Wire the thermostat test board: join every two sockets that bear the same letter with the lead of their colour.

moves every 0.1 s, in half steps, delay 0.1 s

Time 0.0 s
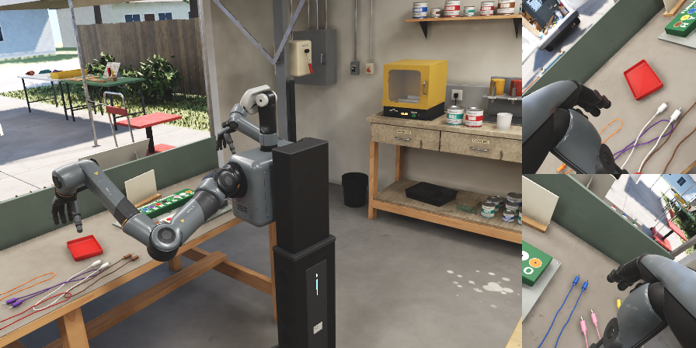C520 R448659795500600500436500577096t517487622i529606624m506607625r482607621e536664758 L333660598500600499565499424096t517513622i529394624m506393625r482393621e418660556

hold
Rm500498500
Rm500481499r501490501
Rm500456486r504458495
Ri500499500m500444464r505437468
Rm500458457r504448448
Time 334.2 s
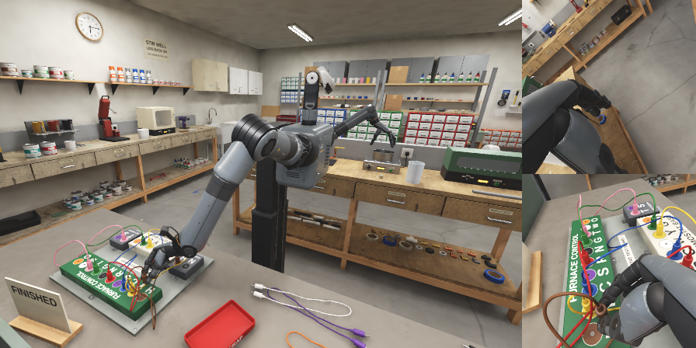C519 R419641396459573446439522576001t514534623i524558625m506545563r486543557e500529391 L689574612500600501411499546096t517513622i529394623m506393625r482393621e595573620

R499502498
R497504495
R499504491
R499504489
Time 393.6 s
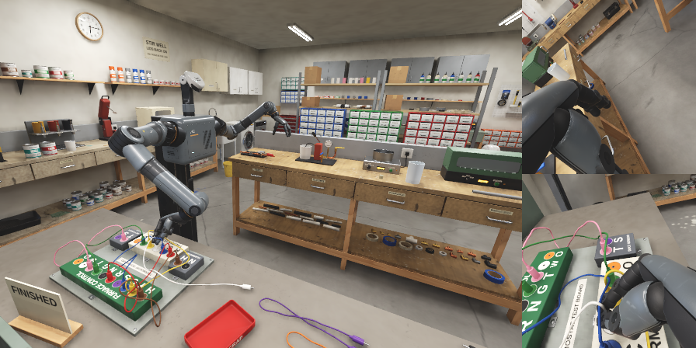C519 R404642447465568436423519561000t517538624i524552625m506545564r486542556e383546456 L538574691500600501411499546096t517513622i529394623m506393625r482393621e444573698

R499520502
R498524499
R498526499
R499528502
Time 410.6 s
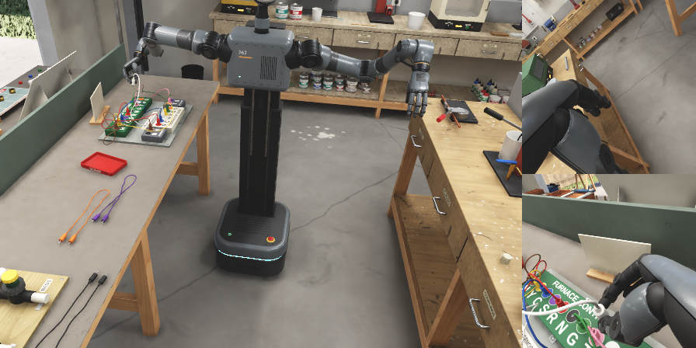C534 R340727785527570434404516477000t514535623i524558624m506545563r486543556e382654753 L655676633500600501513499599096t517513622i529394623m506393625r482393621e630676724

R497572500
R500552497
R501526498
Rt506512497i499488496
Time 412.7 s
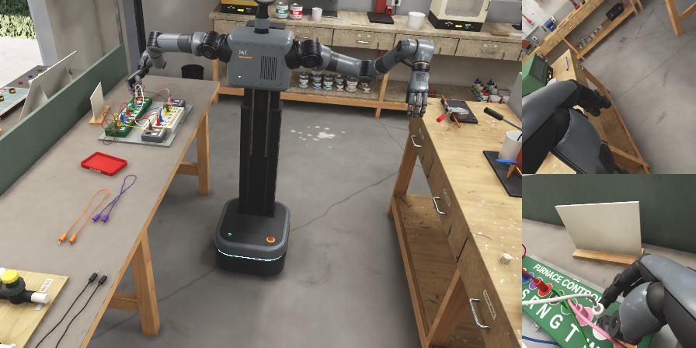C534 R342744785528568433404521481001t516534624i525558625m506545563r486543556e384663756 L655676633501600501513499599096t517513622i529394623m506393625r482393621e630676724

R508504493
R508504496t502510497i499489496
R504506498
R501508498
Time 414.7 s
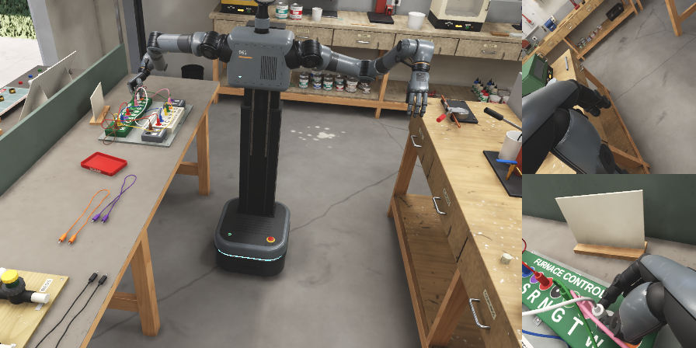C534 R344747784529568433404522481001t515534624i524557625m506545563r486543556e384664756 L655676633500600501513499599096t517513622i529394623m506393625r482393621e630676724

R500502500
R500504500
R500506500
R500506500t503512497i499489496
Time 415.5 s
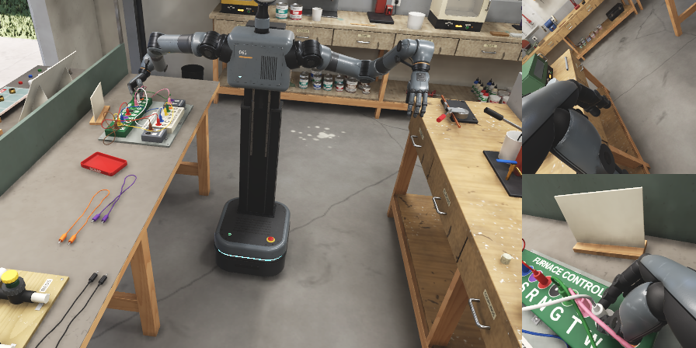C534 R344749784529568433404522481000t515534624i524558625m506545563r486543556e384665756 L655676633500600501513499599096t517513622i529394623m506393625r482393621e630676724

R498508499t503518494i498483493
R498508499t504520493i499481492
Rt504521493
R501508498i498481491
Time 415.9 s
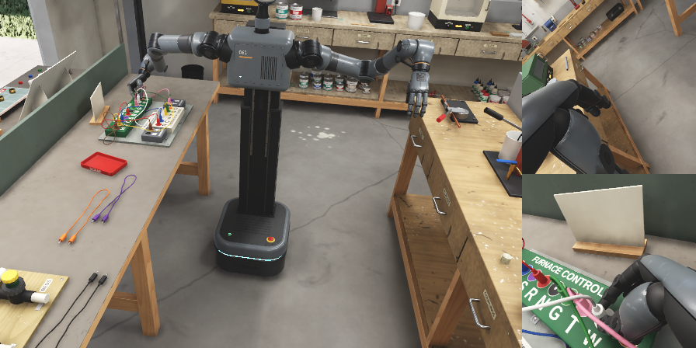C534 R344749784529568433404522481000t514535624i524557625m506545563r486543556e385666757 L655676633500600501513499599096t517513622i529394623m506393625r482393621e630676724

hold
hold
R497502500
hold
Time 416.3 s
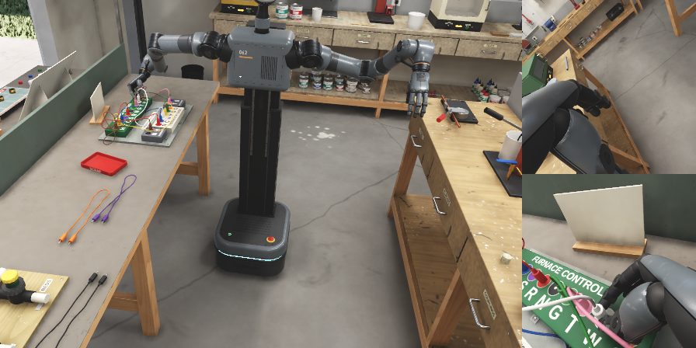C534 R344750784529568433404522481000t514535624i524557625m506545563r486543556e385666757 L655676633500600501513499599096t517513622i529394623m506393625r482393621e630676724

R498502499
hold
R500500500
hold
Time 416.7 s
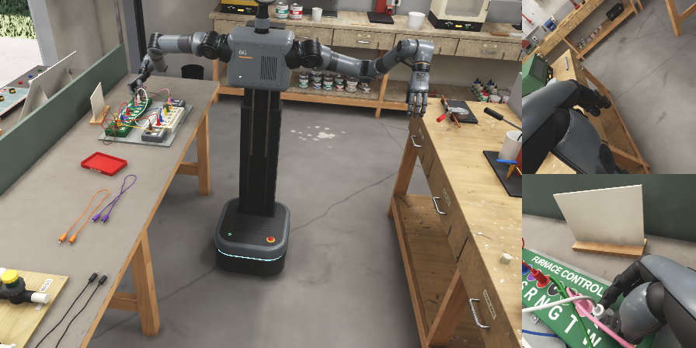C534 R344749784529568433404522481000t514535624i524557625m506545563r486543556e385666757 L655676633500600501513499599096t517513622i529394623m506393625r482393621e630676724

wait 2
Rt505517494i499483493
R498504499t502507498i499493498
R500506497t500499500i500501500
R501508496
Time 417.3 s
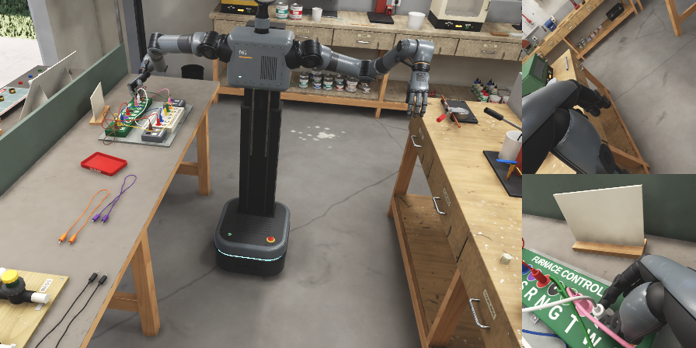C534 R344749784529568433404522481000t514535624i524557625m506545563r486543556e385666757 L655676633500600501513499599096t517513622i529394623m506393625r482393621e630676724

Rt500499500i500502500
Rt500498500i500502500
Rt500496500i500504500m500500501
Rt502495500i500504500m500499505r500499505
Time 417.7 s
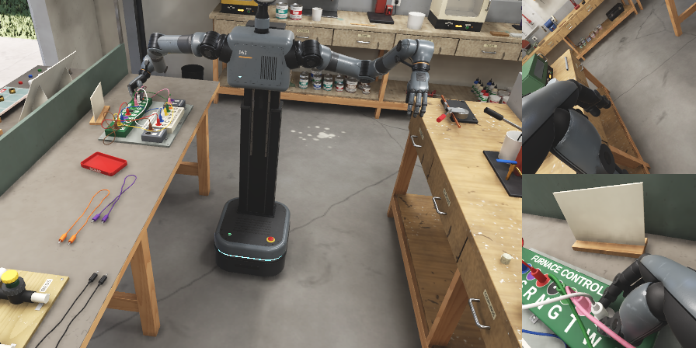C534 R344750784529568433404522481003t514532624i525560625m506545563r486543556e385666757 L655676633501600501513499599096t517513622i529394623m506393625r482393621e630676724

Rt502497500m500498507r500497506
Rt502499500m500498508r500498508
Rt502501500m500500506
R499498502m500501504r500500504
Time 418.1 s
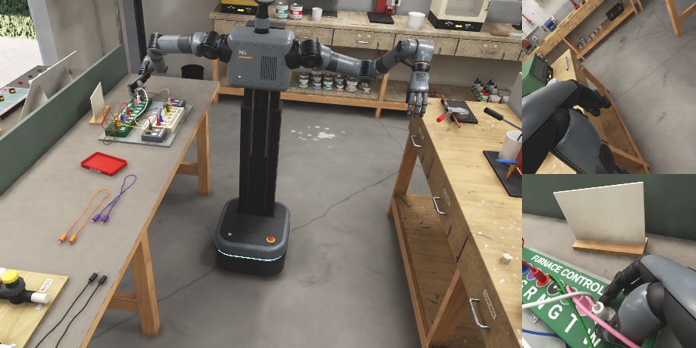C534 R344751784529568433404522481008t515528624i525564625m506543570r487540562e385666757 L655676633500600501513499599096t517513622i529394623m506393625r482393621e630676724

Rm500501503
R500492500
R501484498
R501478498499500502500
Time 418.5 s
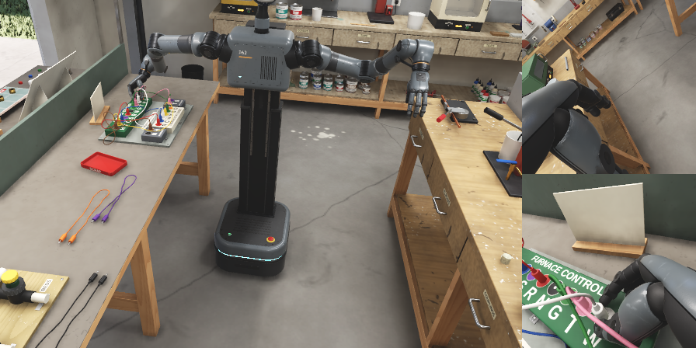C534 R344750784529568433404522481008t517529624i525564625m506544575r487540566e385665757 L655676633501600501513499599096t517513622i529394623m506393625r482393621e630676724

R500478497499500504500
R501478498
R500478497498500503500
R501486498
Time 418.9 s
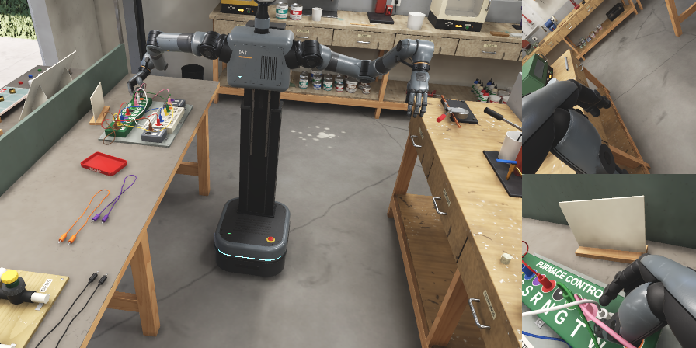C534 R344745783528568432404520481008t517529624i525564625m506544575r487540566e383662755 L655676633501600501513499599096t517513622i529394623m506393625r482393621e630676724

hold
hold
hold
hold
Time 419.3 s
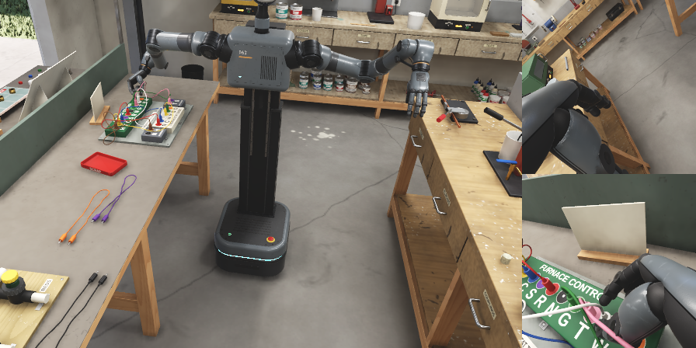C534 R344743783527568432404519481008t517529624i525564625m506544575r487540566e383660755 L655676633500600501513499599096t517513622i529394623m506393625r482393621e630676724

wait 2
Rt500506500i499493500
hold
R500502500t500506500i499492499
Rt500505500i499492499
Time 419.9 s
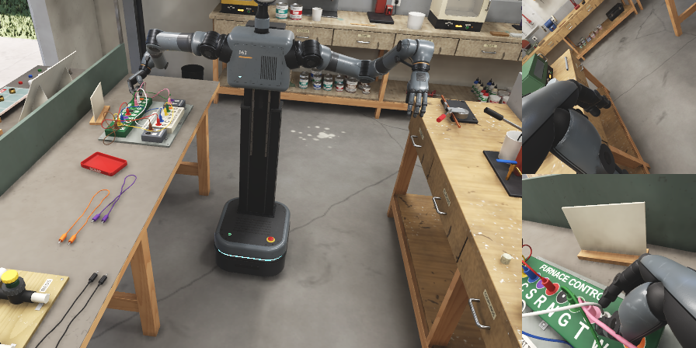C534 R344743783527568432404519481001t517533624i525559626m506544575r487540566e383660755 L655676633500600501513499599096t517513622i529394623m506393625r482393621e630676724

R500502500t500505500i499493500
R500502500t500502499i500497499
R500506500t501509497i499491496m500500499r500500499
R500510500t502516495i499485494m500500497r500500497
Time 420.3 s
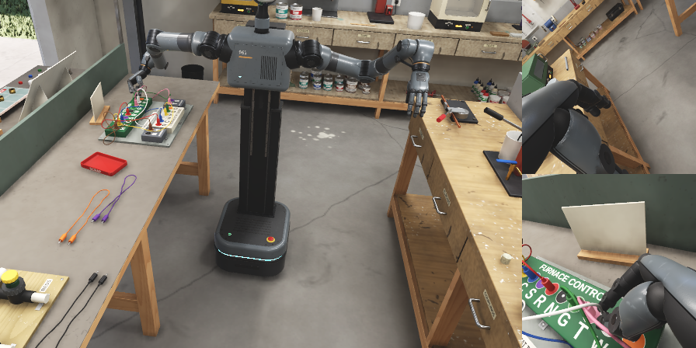C534 R344744783527568432404519481000t517536624i524554626m506544575r487540566e383661755 L655676633500600501513499599096t517513622i529394623m506393625r482393621e630676724

R500514500t502520495i499485494
R503518500t502520494m500500497r500500497
R503522500m500500497r500500497
R501524498t503521493i499486494m500500497
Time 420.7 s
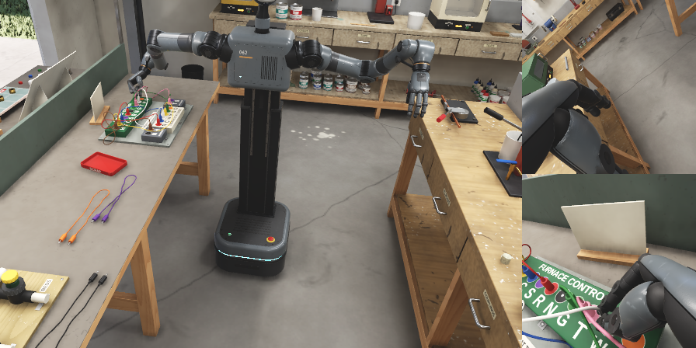C534 R344744783527568432404519481000t516534625i524550625m506544572r487540563e384662756 L656676633500600501513499599096t517513622i529394623m506393625r482393621e630676724

R501528498m500500497r500500497
R501532498
R501536498m500500497r500501497
R503534500
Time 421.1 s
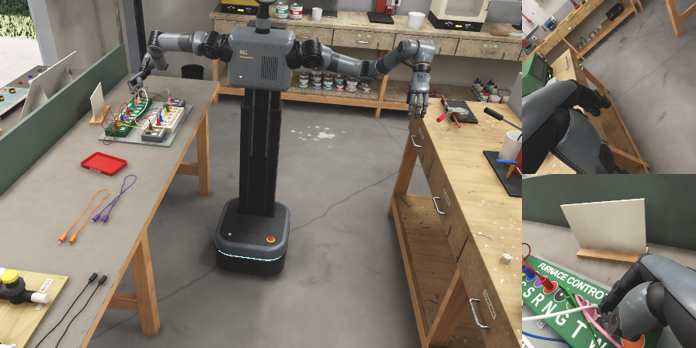C534 R344746783527568432404518481000t517534625i524550625m506544568r487540560e384663756 L656677633500600501513499599096t517513622i529394623m506393625r482393621e630676724

R504536498
R504540498m500500497r500501499
R492506501500500500500
hold
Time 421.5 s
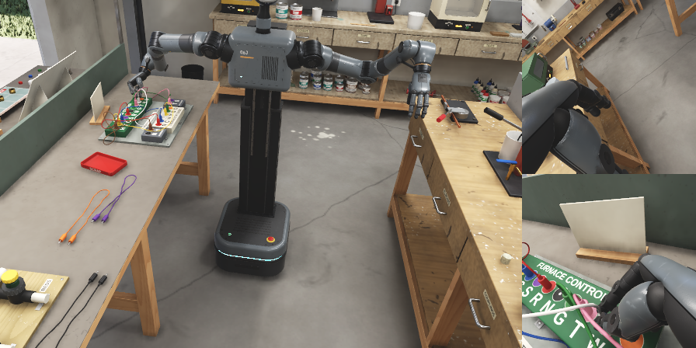C534 R344746784527568431404518481000t519534625i524550625m506544566r487541558e385665757 L657677633500600501513499599096t517513622i529394623m506393625r482393621e630676724

R494510501500500500500
hold
hold
hold
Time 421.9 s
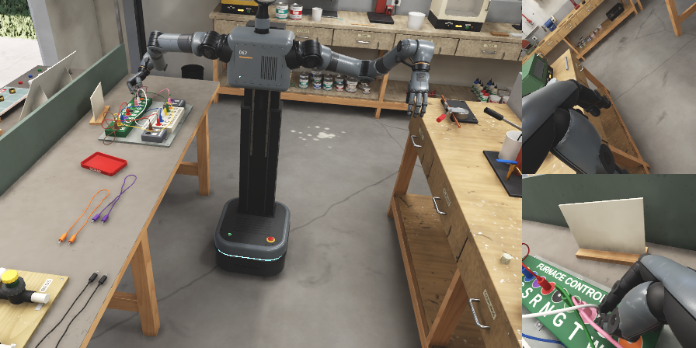C534 R343746784527567431404519480000t517533625i524549624m506544564r487542557e384664757 L655676633500600501513499599096t517513622i529394623m506393625r482393621e630676724

R496504502
hold
R497504500500500500500
hold
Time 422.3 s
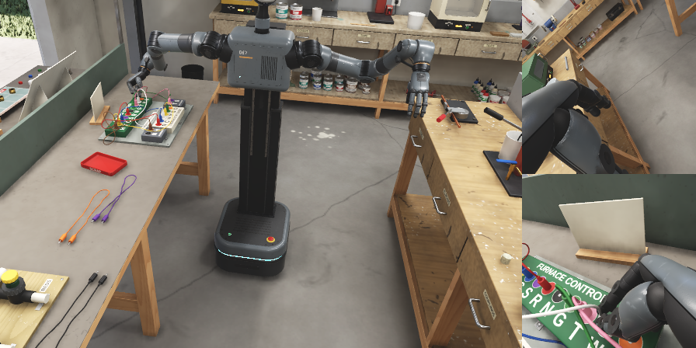C534 R343746784527568431404519480000t517533625i524549624m506544564r487542557e384663757 L655676633500600501513499599096t517513622i529394623m506393625r482393621e630676724

hold
R499502502
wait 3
Rt502521494i499487495m500501500r500501499
Rt501513496i499495498m500500503r500500502
Rt501502498i501510501m500499507r500498506
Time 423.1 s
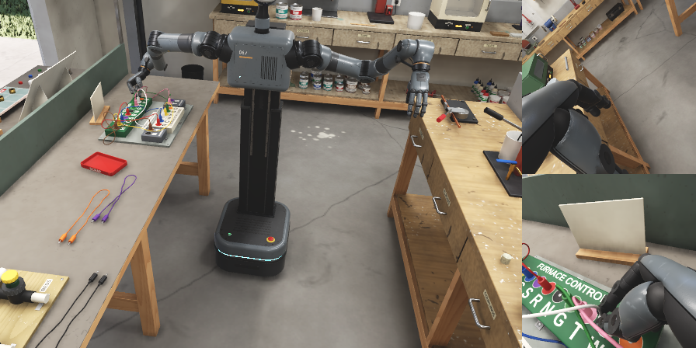C534 R343746784528567431404519480000t516533625i524550625m506544564r487542557e384663757 L655676633500600501513499599096t517513622i529394623m506393625r482393621e630676724

R497502500t500495499i501513500m500498508r500499507
Rt500494499i501513499m500499507r500499506
Rt500494499m500501505r500500505
Rt500497499i500503500r500499503
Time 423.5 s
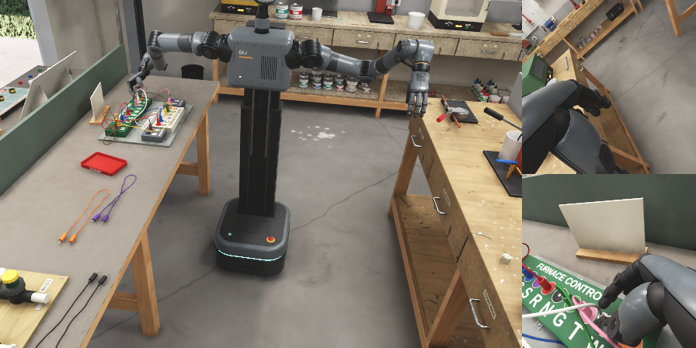C534 R343746784527568432404519480005t517530624i525561625m506542572r487541564e384663757 L655676633500600501513499599096t517513622i529394623m506393625r482393621e630676724

Rt500499500
hold
Rt500501500
R498496506t500501500
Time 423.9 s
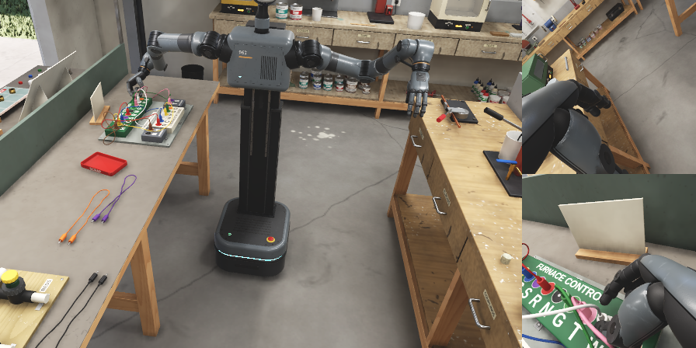C534 R343746784527568431404519480010t517528623i525564625m506544575r487540567e384663757 L655676633500600501513499599096t517513622i529394623m506393625r482393621e630676724

R491482518
R486460525500498503500
R490428513502494507500
R499414482502486514500
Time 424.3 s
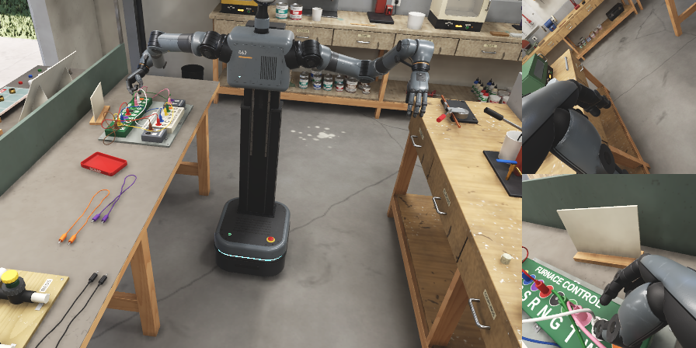C534 R342742787527568432404518480009t517528623i525564625m506544575r487540567e385663758 L655676633501600501513499599096t517513622i529394623m506393625r482393621e630676724

R511440431505470526500
R521476391508458536500
R525492376507454540500
R526498375506452542500
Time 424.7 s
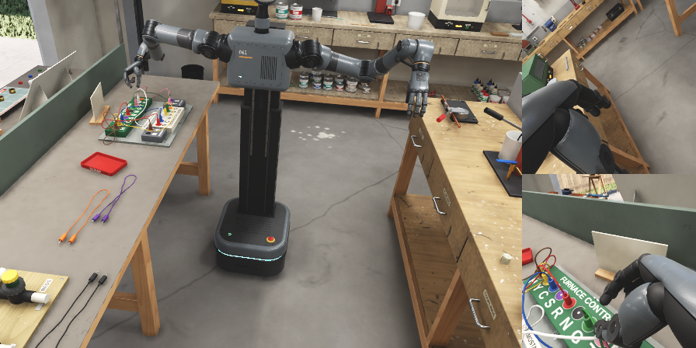C534 R343730775527575440408502462009t517528623i525564625m506544575r487540567e381647748 L655676633501600501513499599096t517513622i529394623m506393625r482393621e630676724

R528498376506452542500
R529498377505452541500
R529498377503452542500
R529500374501452543500
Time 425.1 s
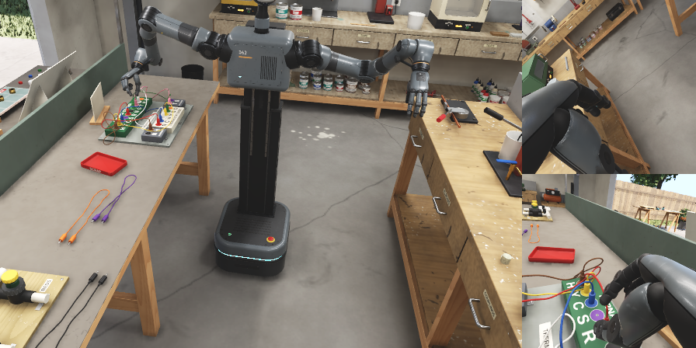C534 R349729749520585452429479432009t517528623i525564625m506544575r487540567e383631738 L655676633501600501513499599096t517513622i529394623m506393625r482393621e630676724

R527500373501452543500
R528500376500452540500
R528500379499452542500
R528500379496452542500
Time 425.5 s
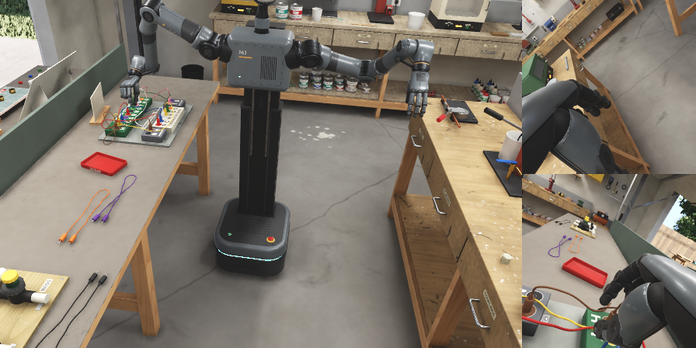C534 R355729722508590458467463413009t517528623i525564625m506544575r487540567e387620733 L655676633501600501513499599096t517513622i529394623m506393625r482393621e630676724

R528502379496454542500
R528508379496454542500
R528514379495454541500
R528518382493454540500
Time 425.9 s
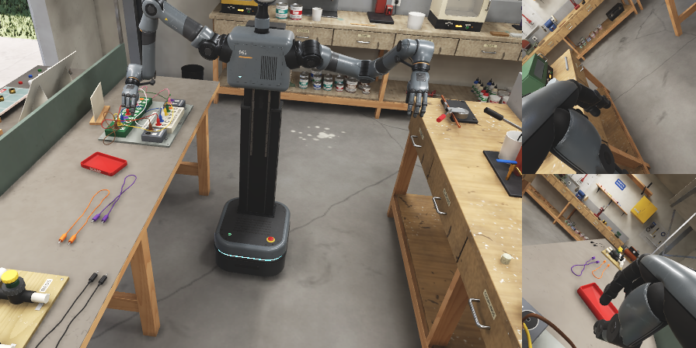C534 R361730696494590456511457410009t517528623i525564625m506544575r487540567e390616732 L655676633501600501513499599096t517513622i529394623m506393625r482393621e630676724

R527520383493454540500
R527522383492454541500
R526522382490454540500
R525520386489456539500
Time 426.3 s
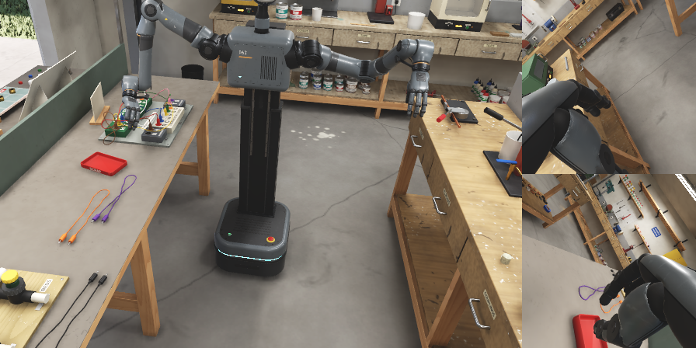C534 R366734670484583447553462424009t517528623i525564625m506544575r487540567e387621732 L655676633500600501513499599096t517513622i529394623m506393625r482393621e630676724

R521518401489462534500
R519514422492468527500
R514510441493476520500
R510508460495484514500
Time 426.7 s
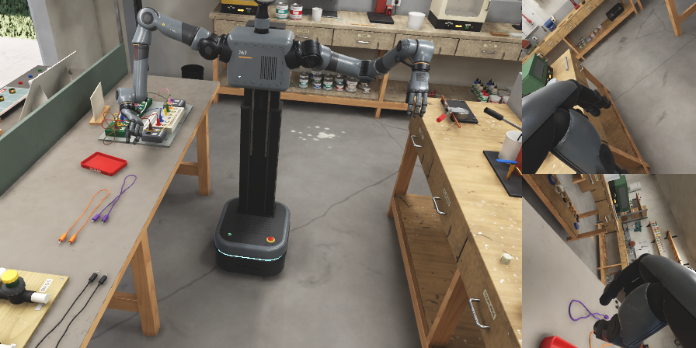C534 R371737648481575436581475447009t517528623i525564625m506544575r487540567e382632732 L655676633500600501513499599096t517513622i529394623m506393625r482393621e630676724

R504504481498492506500
hold
hold
hold
